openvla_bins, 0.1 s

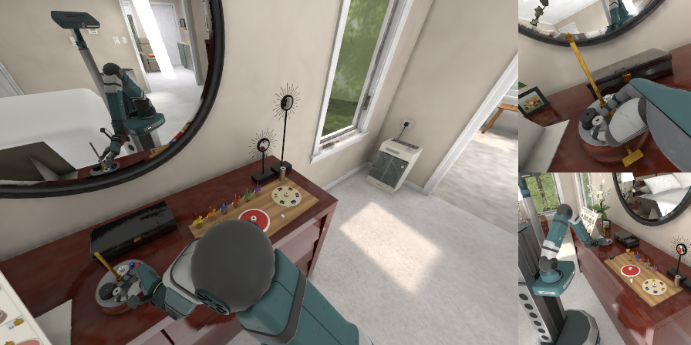R -407 345 558, -86 51 5, -30 -58 76, 12, tips 15 28 124, 15 67 125, 6 43 71. Base. Camera 675, 0 -80 -60

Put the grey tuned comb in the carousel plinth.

129 126 127 128 128 128 34 128 128 128 128 128 128 128 127 128 128 128 128
